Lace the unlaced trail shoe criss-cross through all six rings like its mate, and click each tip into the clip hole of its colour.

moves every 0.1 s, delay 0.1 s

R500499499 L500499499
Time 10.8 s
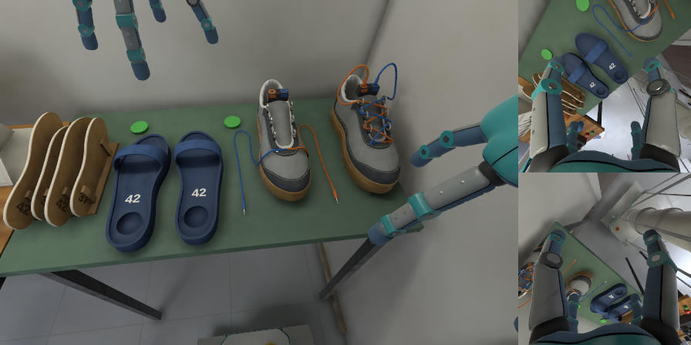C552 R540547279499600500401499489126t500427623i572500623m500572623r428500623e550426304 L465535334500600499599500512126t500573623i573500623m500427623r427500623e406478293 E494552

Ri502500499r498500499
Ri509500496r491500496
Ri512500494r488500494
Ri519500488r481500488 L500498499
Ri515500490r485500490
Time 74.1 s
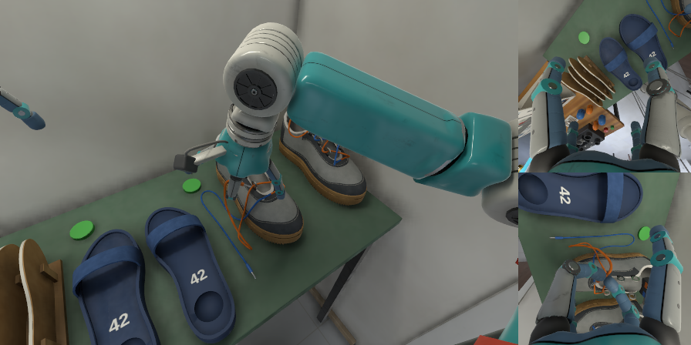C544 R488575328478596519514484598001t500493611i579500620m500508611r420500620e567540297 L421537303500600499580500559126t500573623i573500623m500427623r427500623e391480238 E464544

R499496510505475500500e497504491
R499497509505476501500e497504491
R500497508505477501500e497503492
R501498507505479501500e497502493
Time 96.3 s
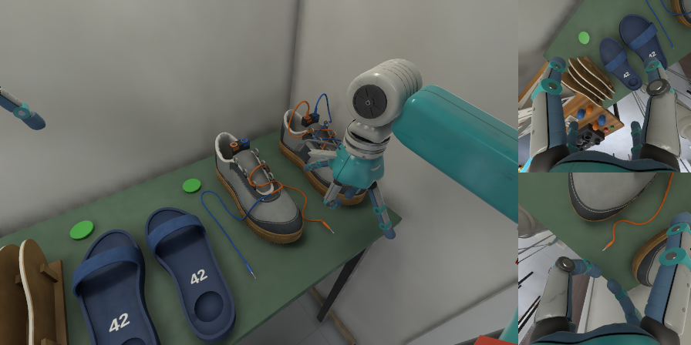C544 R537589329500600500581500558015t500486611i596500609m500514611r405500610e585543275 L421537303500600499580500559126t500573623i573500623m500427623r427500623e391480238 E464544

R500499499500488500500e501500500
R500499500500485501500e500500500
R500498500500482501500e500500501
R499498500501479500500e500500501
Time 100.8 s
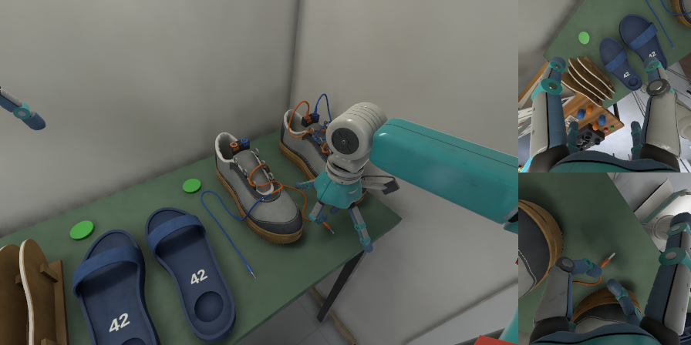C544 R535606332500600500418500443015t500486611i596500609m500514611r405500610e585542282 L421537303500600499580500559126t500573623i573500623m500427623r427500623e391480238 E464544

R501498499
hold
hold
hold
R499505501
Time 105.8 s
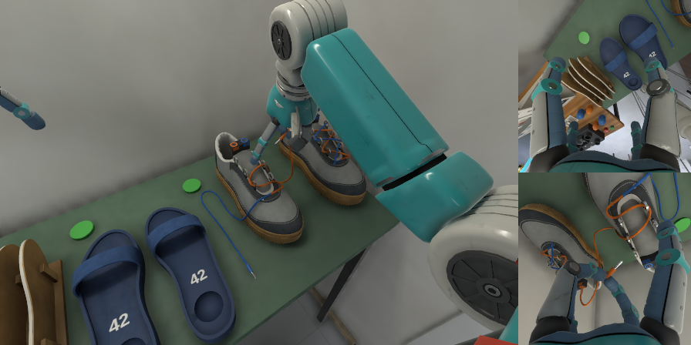C544 R511571355500594535434474570001t500493612i586500616m500508612r412500615e549544279 L421537303500600499580500559126t500573623i573500623m500427623r427500623e391480238 E464544

R483502508504519503500
R485502507504517503500
R491501503502511502500
hold
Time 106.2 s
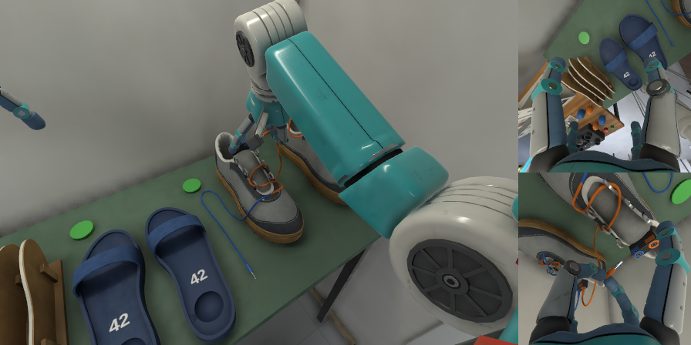C544 R504572359506592540455467583001t500493612i586500616m500508612r412500615e540542279 L421537303500600499580500559126t500573623i573500623m500427623r427500623e391480238 E464544

hold
hold
hold
hold
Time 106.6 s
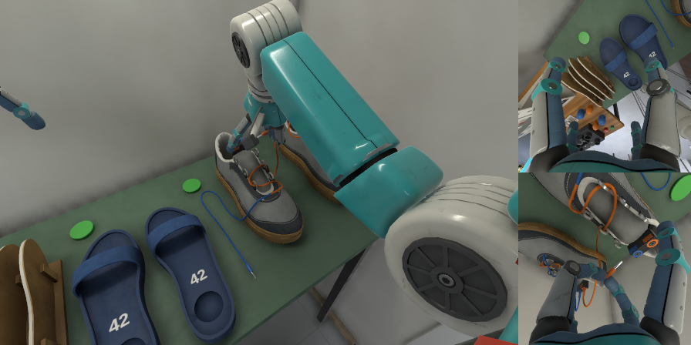C544 R504572359507592539457467584001t500493612i586500616m500508612r412500615e539542279 L421537303500600499580500559126t500573623i573500623m500427623r427500623e391480238 E464544

hold
hold
R493503494504500501500
R485509489508501501500e504503488
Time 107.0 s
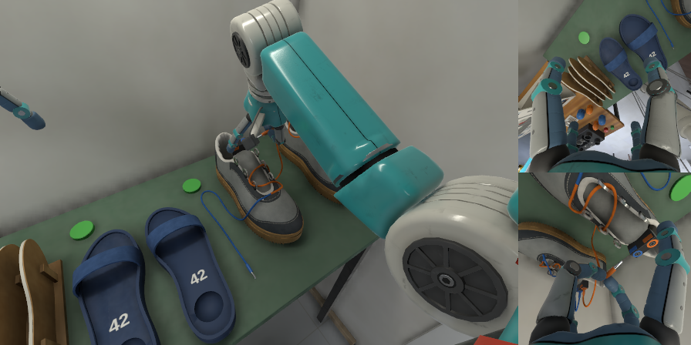C544 R504572358507591540457466584001t500493612i586500616m500508612r411500615e539542279 L421537303500600499580500559126t500573623i573500623m500427623r427500623e391480238 E464544

R483515488509501501500e509504490
R486519491509501500500e509504490
R489517493508501501500
R490511494506501501500
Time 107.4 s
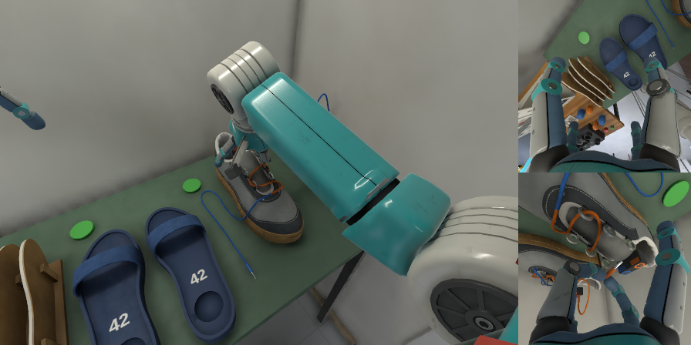C544 R497579354507585552458455579001t500493612i586500616m500508612r411500615e542543275 L421537303500600499580500559126t500573623i573500623m500427623r427500623e391480238 E464544

R492506496502500502500
R494504497500500503500
R495503498499500503500
R495502498499500503500
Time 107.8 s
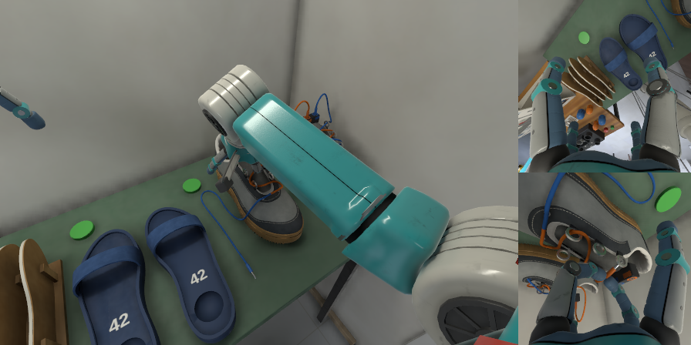C544 R493583353504584554460452578001t500493612i586500616m500508612r411500615e541543272 L421537303500600499580500559126t500573623i573500623m500427623r427500623e391480238 E464544

hold
hold
hold
hold
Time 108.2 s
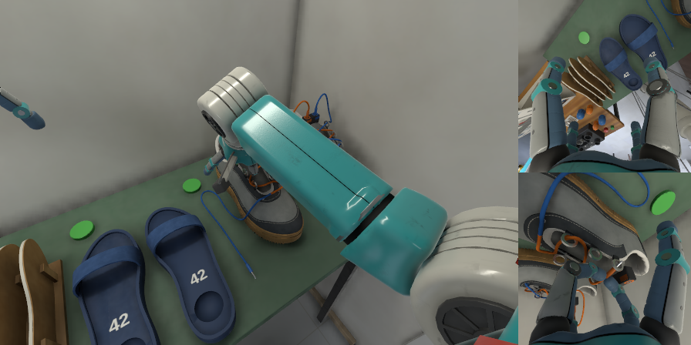C544 R492583353502584554461451578001t500493612i586500616m500508612r411500615e541543272 L421537303500600499580500559126t500573623i573500623m500427623r427500623e391480238 E464544

hold
hold
hold
hold
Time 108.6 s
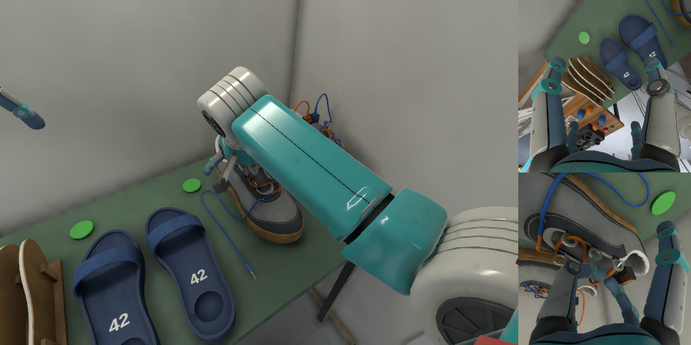C544 R492583353502584554461451578001t500493612i586500616m500508612r411500615e541543272 L421537303500600499580500559126t500573623i573500623m500427623r427500623e391480238 E464544

hold
hold
R500500500500494505500
R500501500500489510500
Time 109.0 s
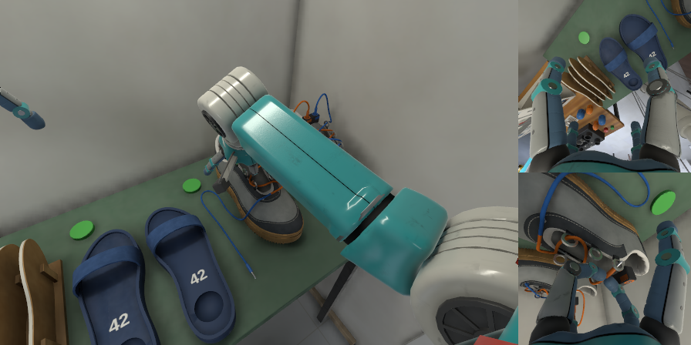C544 R492583353501584554461451578001t500493612i586500616m500508612r411500615e541543272 L421537303500600499580500559126t500573623i573500623m500427623r427500623e391480238 E464544

R501501501500487512500
R500500500500487511500
R499500500500488509500
R498500500500489507500
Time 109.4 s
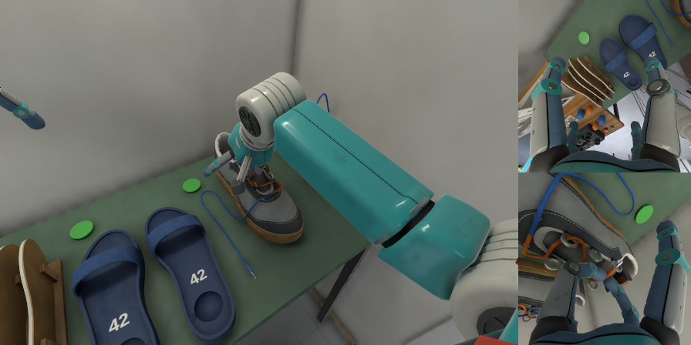C544 R491584353478583551455444570001t500493612i586500616m500508612r411500615e549545271 L421537303500600499580500559126t500573623i573500623m500427623r427500623e391480238 E464544

R498500499501490506500
R498500499501491505500
R497500498502492501500
R496501497503493497500i501500500r497500498
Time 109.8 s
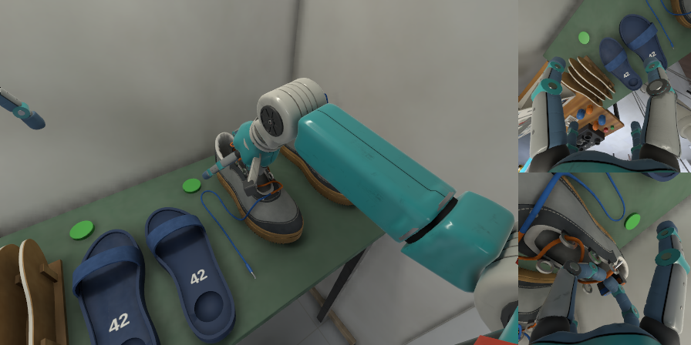C544 R490585353464580548450440563001t500493612i586500616m500508612r411500615e556546273 L421537303500600499580500559126t500573623i573500623m500427623r427500623e391480238 E464544

R498501498503496497500t500501498i503500498m500497497r497500497
R500499499t500497499i506500496m500502498r497500497
Rt500494499i508500494m500505499r495500495
Rt500494500i508500494m500505500r494500495
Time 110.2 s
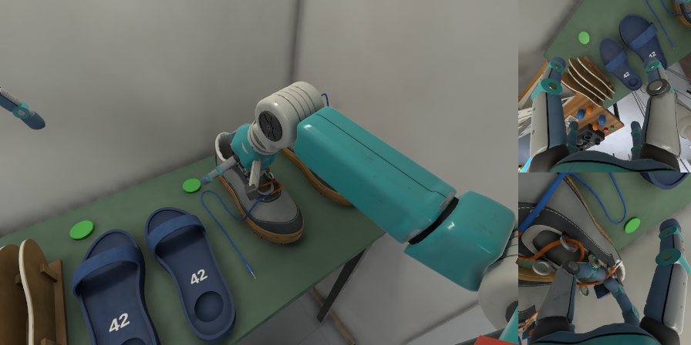C544 R489585353464580549445440558004t500492611i590500614m500508611r409500613e557546273 L421537303500600499580500559126t500573623i573500623m500427623r427500623e391480238 E464544

Rt500496500
R500498499500500499500
R500494498500501495500m500501500
R500490498500503491500
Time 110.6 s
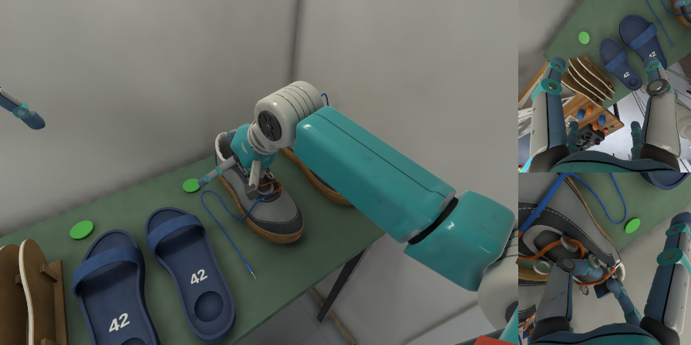C544 R489585352465580549444441558013t500487611i596500608m500513611r404500608e557546273 L421537303500600499580500559126t500573623i573500623m500427623r427500623e391480238 E464544

R499490498500505488500
R498491498500506486500
R496493497499506485500
R495493497500506485500
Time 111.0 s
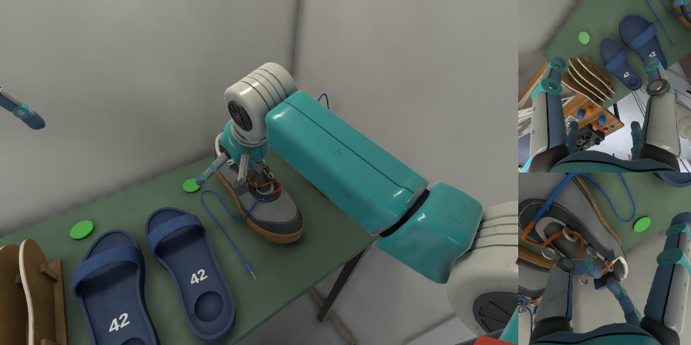C544 R489581352484585550439452562013t500487611i596500608m500513611r404500608e550545275 L421537303500600499580500559126t500573623i573500623m500427623r427500623e391480238 E464544

R495494498500506485500
R495495498500505486500
R496496498500503492500
R499497499500502497500
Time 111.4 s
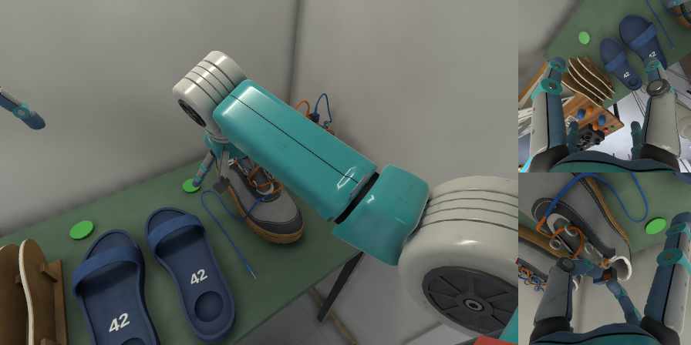C544 R487580351506586551435465567013t500487611i596500608m500513611r404500608e540542278 L421537303500600499580500559126t500573623i573500623m500427623r427500623e391480238 E464544

hold
hold
hold
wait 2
Re504500504
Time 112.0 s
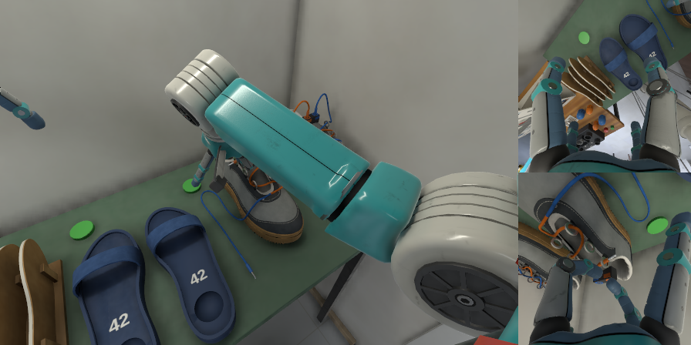C544 R487579351508586550435466568013t500487611i596500608m500513611r404500608e539542279 L421537303500600499580500559126t500573623i573500623m500427623r427500623e391480238 E464544

Re508500510
Re510500513
R499501499499503499500e504499512
R497503498498509498500
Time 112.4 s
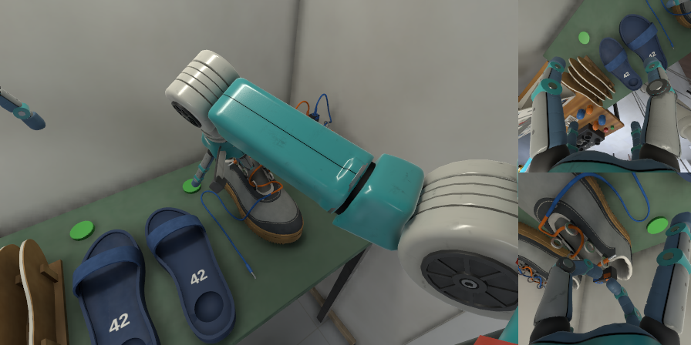C544 R487580351508586550436466569013t500487611i596500608m500513611r404500608e542542282 L421537303500600499580500559126t500573623i573500623m500427623r427500623e391480238 E464544

R495505497498514497500
R494506497498516496500
R496507498498514496500
R497509499499508498500e490493507
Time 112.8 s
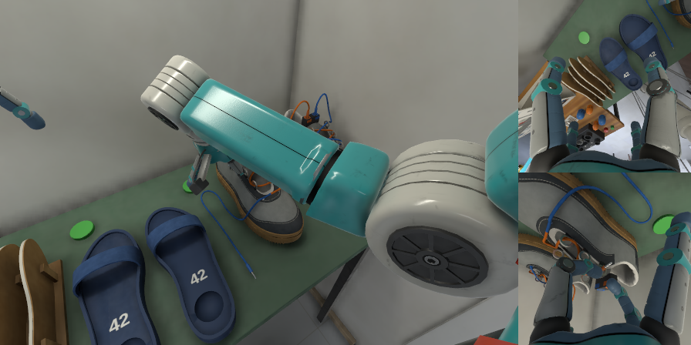C544 R485582350522587545449471581013t500487611i596500608m500513611r404500608e535539285 L421537303500600499580500559126t500573623i573500623m500427623r427500623e391480238 E464544

R500509500e499497507
R501507502500501500500e501499505
R502504502
R501501501
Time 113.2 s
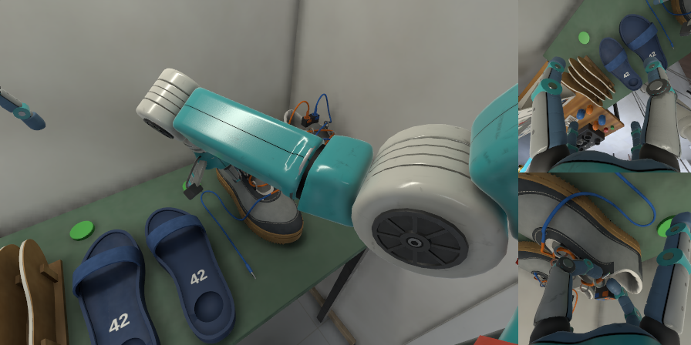C544 R485586350525587543453472584013t500487611i596500608m500513611r404500608e532537288 L421537303500600499580500559126t500573623i573500623m500427623r427500623e391480238 E464544

hold
hold
Rt500505500m500495500
hold
Rt500505500m500495500
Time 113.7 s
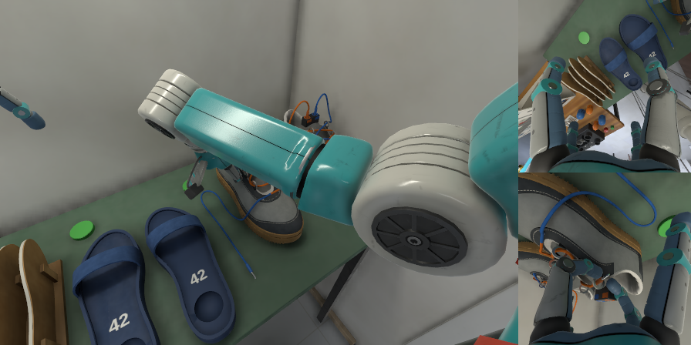C544 R485587351525587543453472584011t500488611i596500608m500512611r404500608e532537288 L421537303500600499580500559126t500573623i573500623m500427623r427500623e391480238 E464544

Rt500505500m500495499
Rt500505500m500495499
Rt500501500
Rt500501498i499500501m500496497r502500501
